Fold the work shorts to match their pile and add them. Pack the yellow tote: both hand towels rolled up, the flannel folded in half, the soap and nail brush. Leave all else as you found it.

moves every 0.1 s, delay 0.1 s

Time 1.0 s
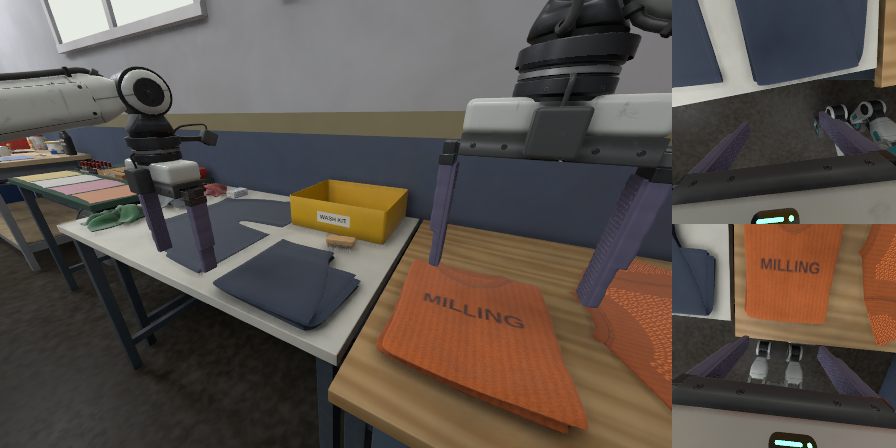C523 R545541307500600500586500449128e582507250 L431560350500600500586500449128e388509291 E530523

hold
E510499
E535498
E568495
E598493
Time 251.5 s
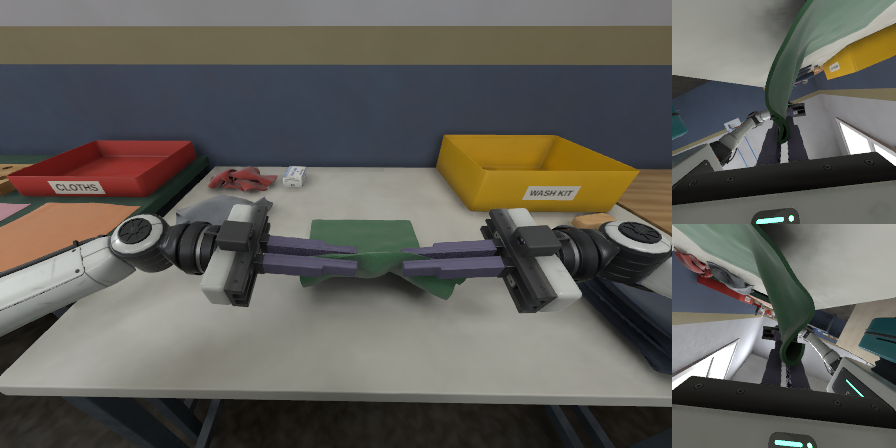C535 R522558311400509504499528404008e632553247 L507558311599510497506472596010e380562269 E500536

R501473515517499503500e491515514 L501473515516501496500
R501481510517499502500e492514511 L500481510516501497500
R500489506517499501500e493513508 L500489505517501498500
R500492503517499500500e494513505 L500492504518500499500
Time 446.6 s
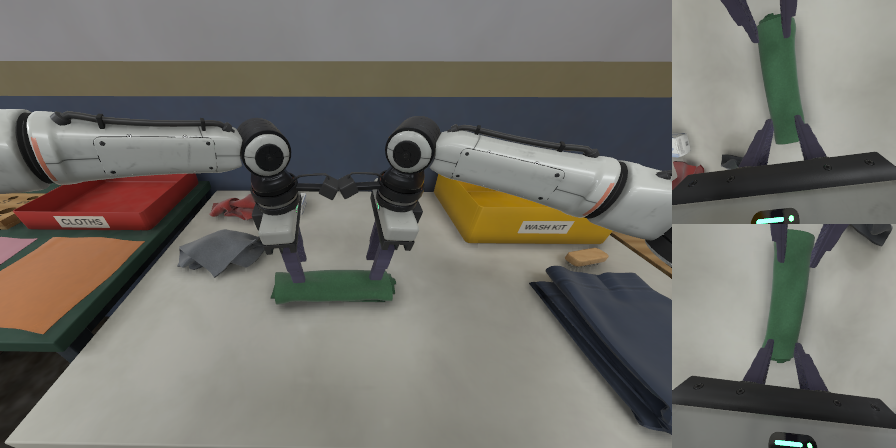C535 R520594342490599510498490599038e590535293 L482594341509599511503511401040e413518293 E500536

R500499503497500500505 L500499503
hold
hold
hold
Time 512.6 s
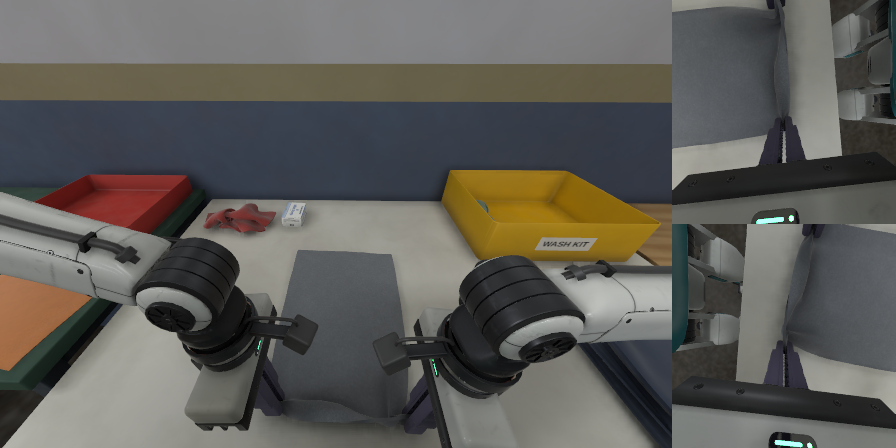C535 R526609280488599501504500600004e609550282 L478609286512599500496501400006e399516285 E500535

hold
hold
R500500499500500500505 L500500499500500500503
R500499497500500500511 L500500497500500500509
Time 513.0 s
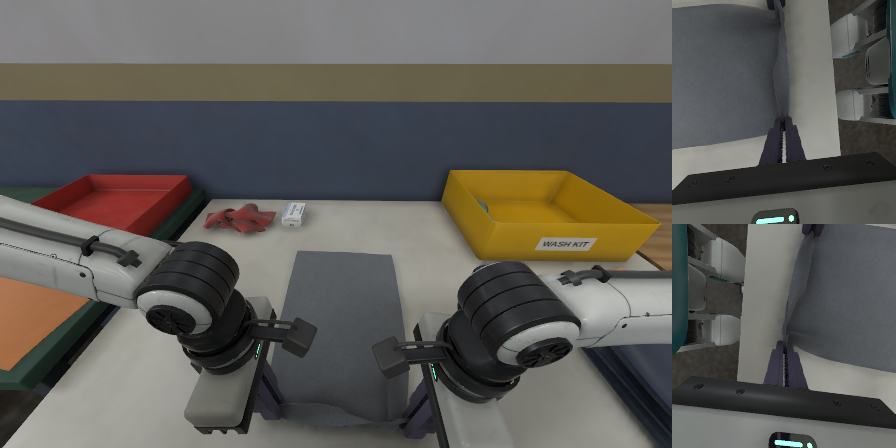C535 R526610280488599501505500600004e609551281 L477610286512599500496500400006e399516285 E500535

R500499497 L500500497
R500500497500500500518 L500500497500500500516
R500500497 L500500497
R499500497500500500508 L500500497500500500508
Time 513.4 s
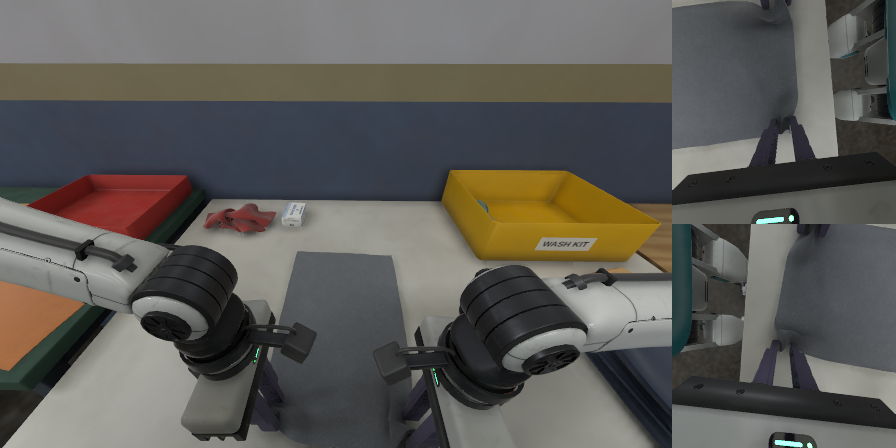C535 R526610278488599501505500600022e609551281 L477610284512599500496500400022e399516285 E500535

R499500497 L500500498
R500499497500499500505 L500499497500500500505
R500499496 L500498495
R500498494500500500505 L499498494500500500505
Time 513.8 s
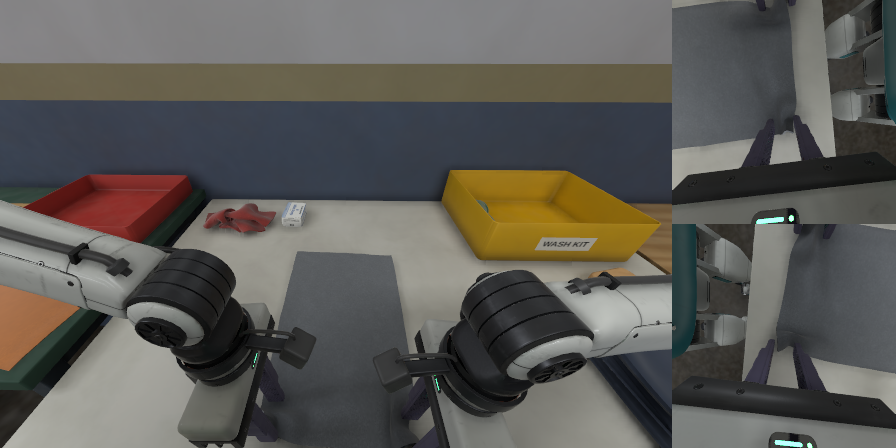C535 R526609277488599501504500600035e609551282 L477609283512599500496500400035e399516285 E500535

R500498493 L499498493
R499498493500500500505 L500498493500500500505
R499498494 L500498493
R499496495 L500496494
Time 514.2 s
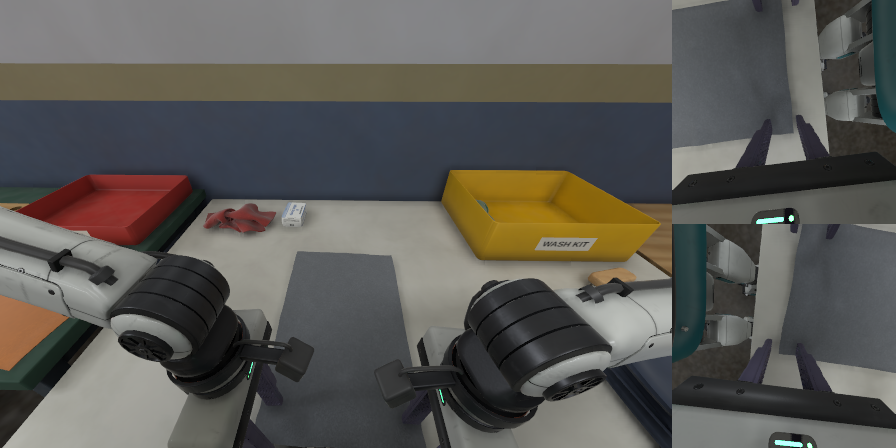C535 R526608274488599501504500600045e608551282 L477608280512599500496500400045e399515285 E500535

R499487497 L500487496
R500478498 L500478498e497487491
R500474498 L500474498e496485490
R500475500 L500475501e496488491
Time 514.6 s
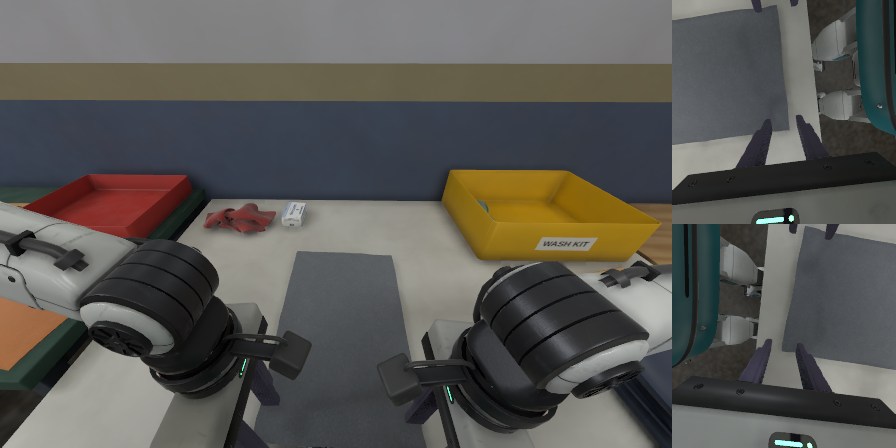C535 R526601273488599501504500600045e607547283 L477601279512599500496501400045e398512282 E500535

R500482515 L502483514e499494496
R499490530 L505490527499500501500
R499493537 L506493533
R499493538500500499500 L506493534500500501500
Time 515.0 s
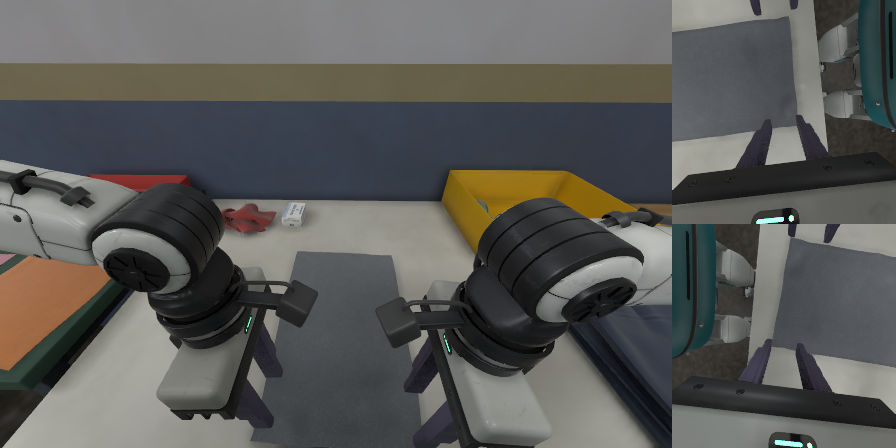C535 R526595281488599500504500600045e607543284 L478594286511599499496500400045e398509281 E500535

R498493537 L506493534
R498493537 L506494533
R499493538 L506493534e512499507
R499494535501499499500 L506493532501499501500
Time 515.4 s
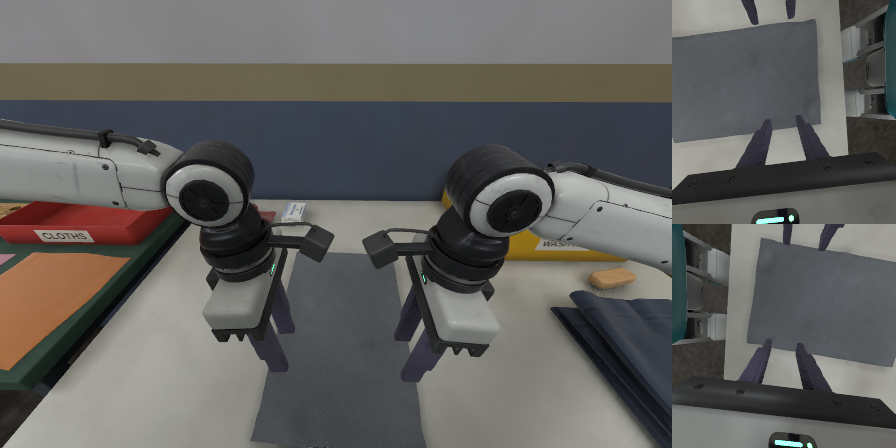C535 R525591297489599500504501600045e605543285 L481592301511599499496499400045e401511284 E500535

R499496521 L503496519
R499499508 L501499506
hold
hold
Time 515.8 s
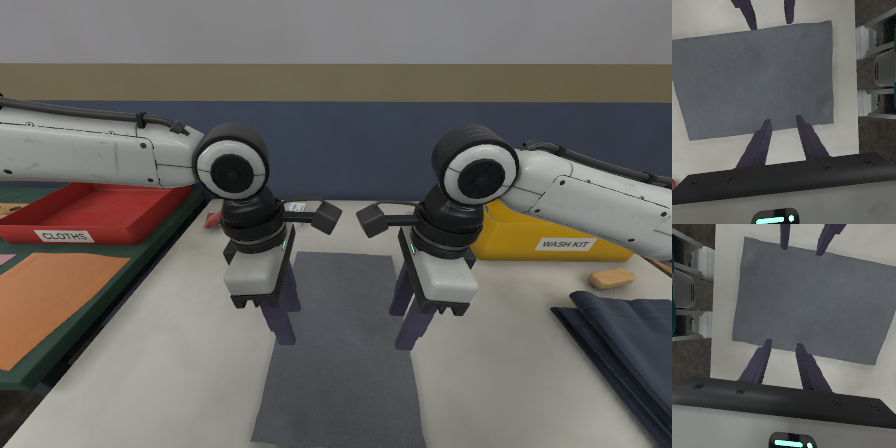C535 R525590305490600500503500600045e602542287 L482590308510600499497500400045e405510286 E500535

hold
hold
B502500496
B506500486
R501500500 B510500477
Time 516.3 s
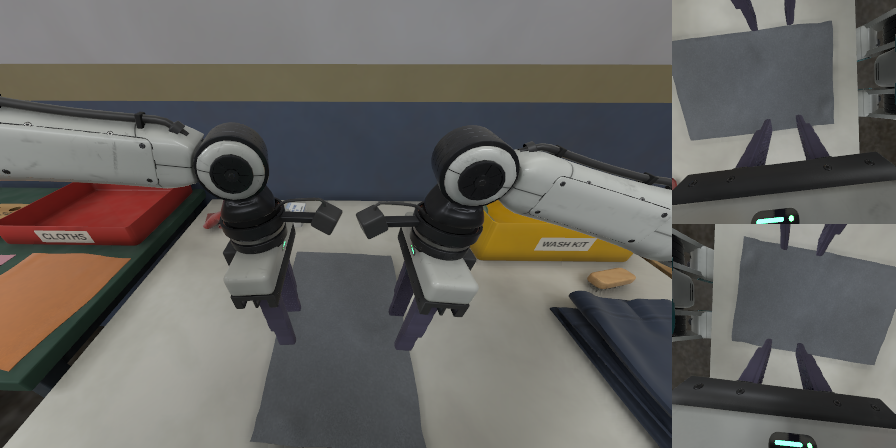C535 R525590305490600501503500600045e602542287 L483590308510600500497500400045e405510286 E500535

B509500479
hold
L499500499
hold
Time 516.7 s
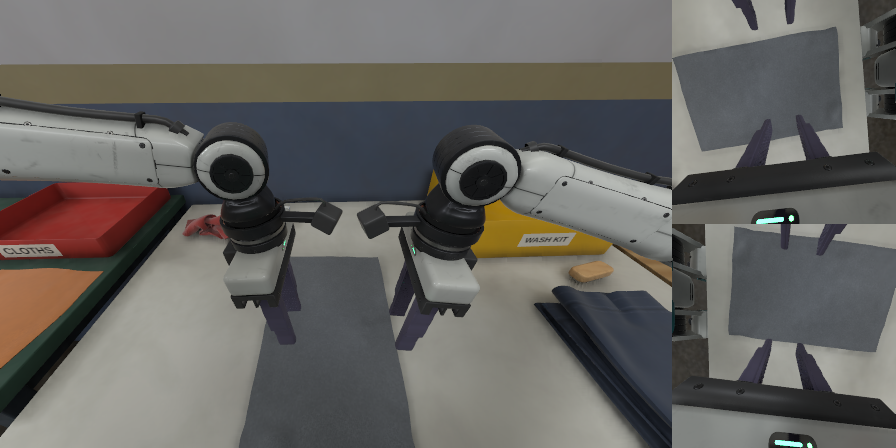C535 R525590305490599500503500600045e602542287 L482590308510600500497500400045e405510286 E500536

hold
hold
hold
R496503519 L498503518
